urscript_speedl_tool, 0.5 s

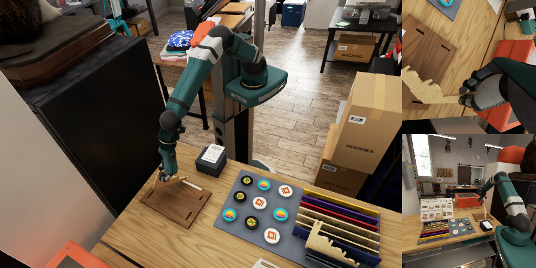R -251 733 581, -63 76 16, 35 46 -82, 0, tips 15 39 125, 24 55 125, 5 54 124. Base. Camera 1845, -9 68 73, 99 13 0

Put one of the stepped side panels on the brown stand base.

speedl(in_tool([0.000, 0.049, 0.027, -0.01, -0.25, -0.63]), a=5)
rq_move(255)
set_thumb([0.000, 0.000, 0.000])
set_index([0.000, 0.000, 0.000])
set_middle([0.000, 0.000, 0.000])
set_base([0.000, 0.000, 0.000])
